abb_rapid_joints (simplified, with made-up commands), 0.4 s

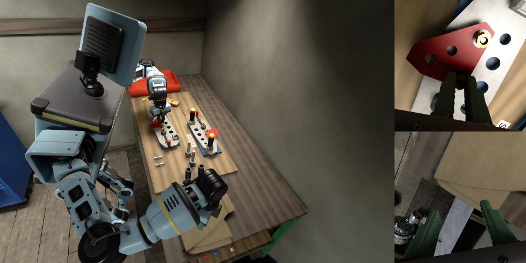R joints 109 61 -71 90 -91 106 -120, 508 -415 204, 0 0 -100, 52 86 0, 52. L joints 101 64 -85 140 -96 91 -163, 323 246 91, 0 0 -100, 86 51 0, 13. Torso joints 450. Base. Camera 401 -733 903, 11 74 -67, 99 -8 9
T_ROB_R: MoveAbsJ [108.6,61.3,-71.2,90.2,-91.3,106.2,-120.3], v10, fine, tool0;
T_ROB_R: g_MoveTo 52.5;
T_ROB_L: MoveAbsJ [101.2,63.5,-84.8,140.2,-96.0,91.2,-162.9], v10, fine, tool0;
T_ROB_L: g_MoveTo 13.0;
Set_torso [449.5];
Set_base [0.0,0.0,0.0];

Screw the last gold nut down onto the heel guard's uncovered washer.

T_ROB_L: MoveAbsJ [100.9,63.7,-84.6,140.3,-96.3,90.8,-164.6], v10, fine, tool0;
T_ROB_L: g_MoveTo 25.0;
Set_base [0.0,0.1,0.0];
